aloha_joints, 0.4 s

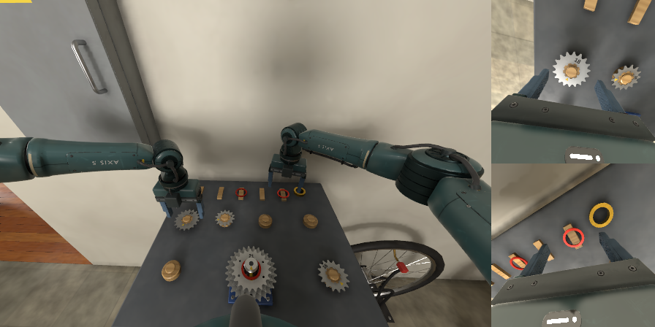R joints 86 22 -94 63 -90 83 -122, 582 -144 47, 0 0 -100, -29 -96 0, 94. L joints 101 42 -113 104 -85 73 -122, 452 183 56, 0 -1 -100, -4 -100 1, 88. Torso joints 416. Base. Head 0 35. Camera 117 0 480, 81 0 -58, 0 -100 0
[1.762, 0.730, -1.970, 1.813, -1.488, 1.271, -2.137, 0.80, 1.504, 0.382, -1.645, 1.099, -1.579, 1.450, -2.129, 0.86, 0.416, 0.000, 0.000, 0.000, 0.000, 0.619]

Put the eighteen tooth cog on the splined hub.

[1.729, 0.722, -1.979, 1.781, -1.509, 1.247, -2.155, 0.80, 1.504, 0.382, -1.645, 1.098, -1.579, 1.450, -2.129, 0.86, 0.416, 0.000, 0.000, 0.000, -0.001, 0.619]
